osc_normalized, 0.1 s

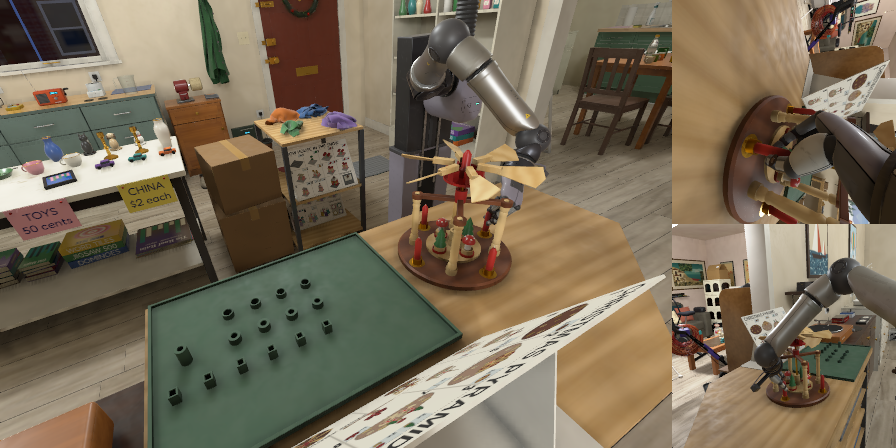R 504 -313 64, -35 -41 -84, 80 -59 -5, 4, tips 13 26 105, 14 48 106, 5 37 58, -8 35 51. Base. Camera 919 -896 485, -77 35 -54, 45 89 -7

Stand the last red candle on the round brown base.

[0.000, 0.000, 0.000, 0.000, 0.000, 0.000, 1.00, 0.000, 0.000, 0.000, 0.000, 0.000, 0.000, 0.000, 0.000, 0.000, 0.000, 0.000, 0.000, 0.000, 0.000, 0.000]
